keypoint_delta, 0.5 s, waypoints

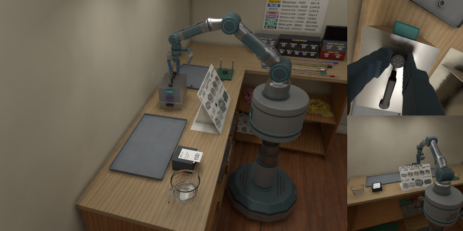R -8 921 1829, 1 100 -1, 98 -1 -19, 25. Base. Camera 1116, -2 58 82, 100 3 0

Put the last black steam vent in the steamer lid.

R500512500524500495475501505 B500500500
